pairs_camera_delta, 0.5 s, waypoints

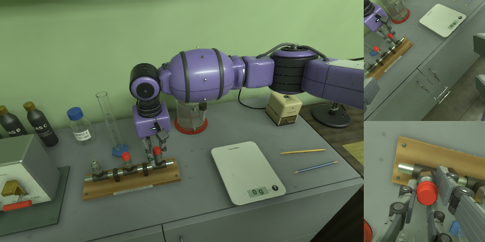R -77 95 659, 3 75 66, -97 18 -17, 21. L -25 165 198, 24 -2 97, 92 32 -22, 128. Camera 1456, -3 -75 -66

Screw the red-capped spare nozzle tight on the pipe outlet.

R: position x=+6 y=+0 z=-1 rotation rx=+0.9 ry=+19.4 rz=+17.1 grip=-21 | L: position x=+0 y=+0 z=+0
